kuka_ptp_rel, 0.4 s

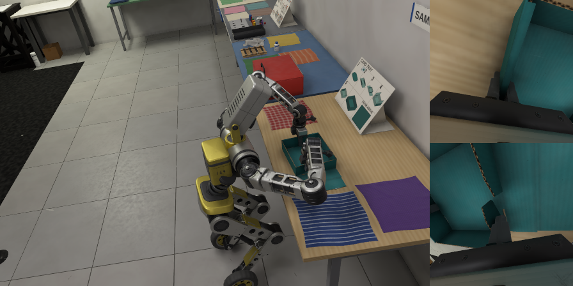R joints 111 56 -100 126 -71 72 73, 350 -133 843, 2 31 -95, -9 -95 -31, 0. L joints 127 23 -127 105 -59 65 59, 414 95 819, 1 0 -100, -8 -100 0, 9. Torso joints 227. Base. Camera -216 -1299 2006, 9 80 -59, 96 -23 -15

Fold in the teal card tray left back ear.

R: PTP_REL {A1 -0.07, A2 -7.72, A3 1.10, A4 1.77, A5 -1.63, A6 -2.80, A7 9.54}
L: GRIP(0.0)
